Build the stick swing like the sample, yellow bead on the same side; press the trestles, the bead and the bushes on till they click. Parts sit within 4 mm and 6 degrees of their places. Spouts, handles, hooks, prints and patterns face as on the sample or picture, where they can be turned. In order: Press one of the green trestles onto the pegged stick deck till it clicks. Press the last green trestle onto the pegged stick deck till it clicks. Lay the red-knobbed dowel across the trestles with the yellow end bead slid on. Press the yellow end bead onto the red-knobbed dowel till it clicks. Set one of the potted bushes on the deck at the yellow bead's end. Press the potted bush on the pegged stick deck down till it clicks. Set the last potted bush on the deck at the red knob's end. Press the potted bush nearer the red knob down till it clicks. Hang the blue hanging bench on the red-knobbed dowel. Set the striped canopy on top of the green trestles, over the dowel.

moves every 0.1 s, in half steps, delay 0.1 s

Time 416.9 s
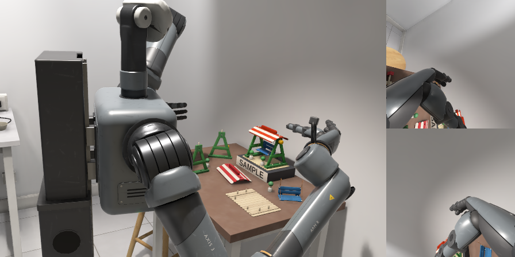C517 R586570488475494597597504525096t517487622i529606624m506607625r482607621e523627388 L496584590599484507501464407096t517513622i529394624m506393625r482393621e481507562

hold
R500496500 L500494500
R500484500e500484500 L500484500e500484500
R500468500e500466500 L500468500e498468504
R499454498e502456499 L500454500e500456500
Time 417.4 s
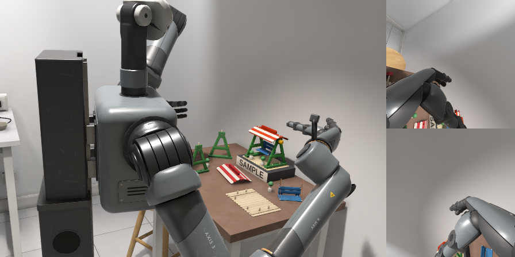C517 R586567488475494597597504525096t517487622i529606624m506607625r482607621e523626388 L496581590599484507501464407096t517513622i529394624m506393625r482393621e482505561

R497446500e507452499 L497446500e506448488
R500450500e506456501 L499452498e504454492
R502456499e503458500 L502456499e502456496
R500462500e500460500 L500460500e498460501
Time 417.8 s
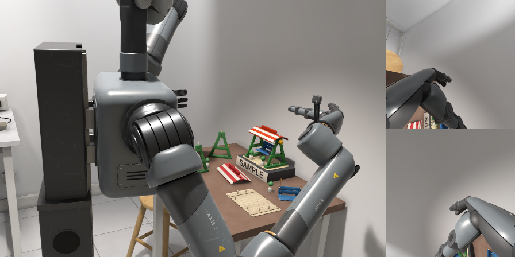C517 R586556488475494597597504525096t517487622i529606624m506607625r482607621e524616388 L496571590599484507501464407096t517513622i529394624m506393625r482393621e482495560

R498460501e499460498 L500460500e498460501
R500460500e500458500 L500460500e500460503
R500460500e498460501 L500460500e498460504
R500468500e493462501 L500466500e496466511
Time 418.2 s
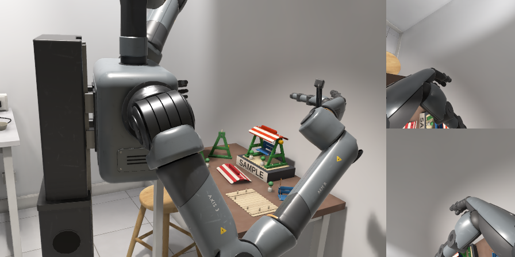C517 R586547488475494597597504525096t517487622i529606624m506607625r482607621e524607388 L496562590599484507501464407096t517513622i529394624m506393625r482393621e482486560

R500478500e490470500 L500478500e494476515
hold
hold
hold
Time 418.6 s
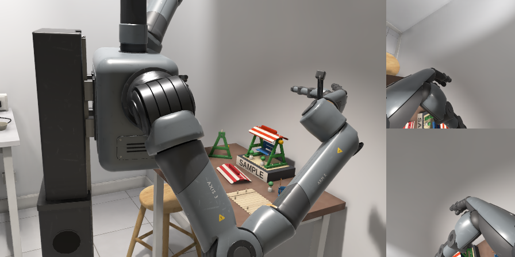C517 R585544488475494597597504525096t517487622i529606624m506607625r482607621e523601388 L496558590598484507501464407096t517513622i529394624m506393625r482393621e481481562

hold
hold
hold
B499500496
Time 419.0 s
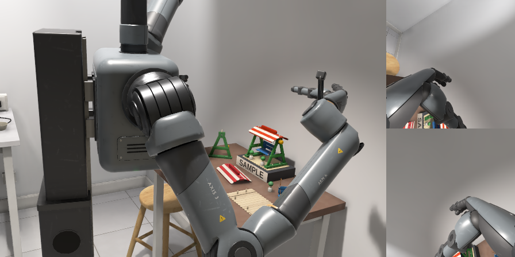C517 R586544488475494597597504525096t517487622i529606624m506607625r482607621e523602388 L496558590599484507501464407096t517513622i529394624m506393625r482393621e481481562

B498500491
B497500484
B496500479
B495500474
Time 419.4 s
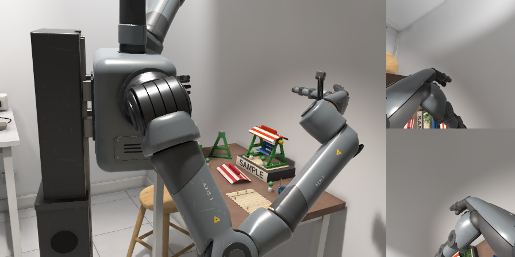C517 R585544484478494597597504522096t517487622i529606624m506607625r482607621e521602386 L499558589599484504498464407096t517513622i529394624m506393625r482393621e483481561

B494500469
R499498498 L502500499 B493500464
B492500460
R500500497 B491500455
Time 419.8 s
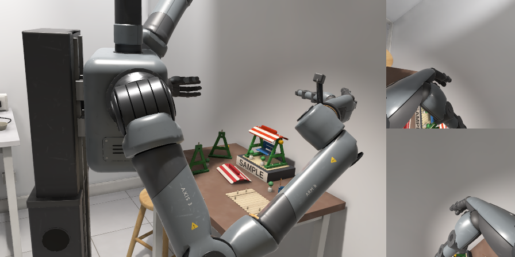C517 R585544471488494599599504513096t517487622i529606624m506607625r482607621e511602380 L509558583599484495489464407096t517513622i529394624m506393625r482393621e489481557

B490500450
B489501446
B488501442
B487501438
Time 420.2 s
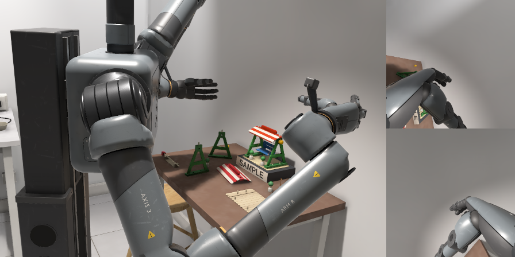C517 R581544450503494600600504497096t517487622i529606624m506607625r482607621e495602372 L523558572597484480475464410096t517513622i529394624m506393625r482393621e499481550

B487501435
L500498500 B486501431
R499500498 B485501428
B484501425
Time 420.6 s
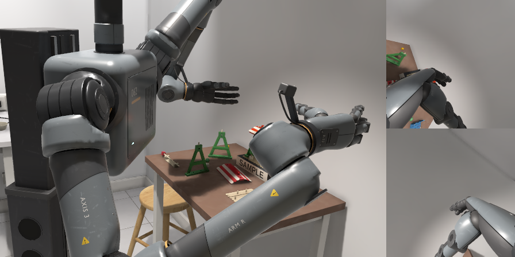C517 R571544424523494597597504477096t517487622i529606624m506607625r482607621e472602365 L538558556591484461458465417096t517513622i529394624m506393625r482393621e511481539

R497498500 L499500498 B484501423
B484501421
B484501418
B483502416
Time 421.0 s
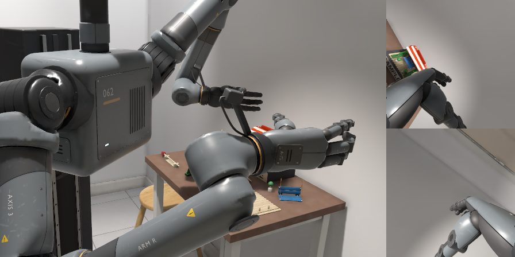C517 R552544397545494589589504455096t517487622i529606624m506607625r482607621e443602362 L552558532579484441440465429096t517513622i529394624m506393625r482393621e520481523

B483502415
B483502414
B483502415
R500500500 B482502414
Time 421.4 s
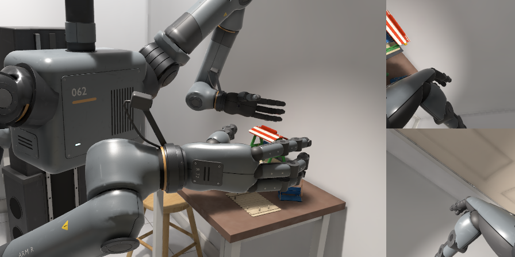C517 R525544372566494575575504434096t517487622i529606624m506607625r482607621e411602367 L560558504561484423423465447096t517513622i529394624m506393625r482393621e527481503

B482502413
B482502413
B482502414
B483502417
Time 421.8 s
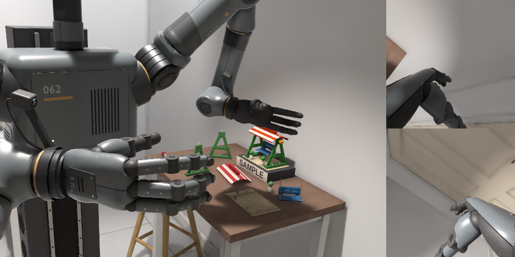C517 R492544356583494555555504417096t517487622i529606623m506607625r482607621e381602381 L560558473539484409412464469096t517513622i529394623m506393625r482393621e528481481

B484502419
B484502420
B484502420
B484502423
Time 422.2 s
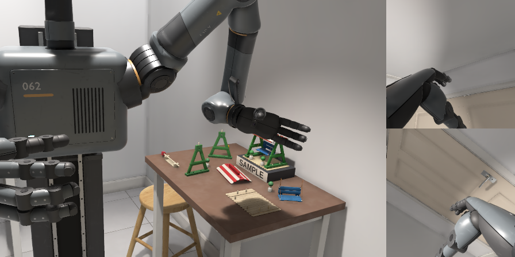C517 R459544348594494533533504406096t517487622i529606624m506607625r482607621e356602400 L553558446515484402407464491096t517513622i529394623m506393625r482393621e524481461

B484502425
B485502428
B486502431
R503500500 L501500502 B487502436
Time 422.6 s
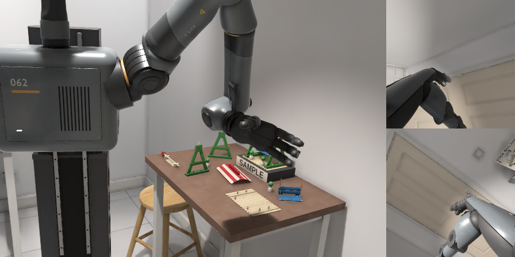C517 R427544350599494510511504401096t517487622i529606623m506607625r482607621e339602424 L541558423493484402407465513096t517513622i529394624m506393625r482393621e516481444

B488502439
B489502443
B489502446
B490502451
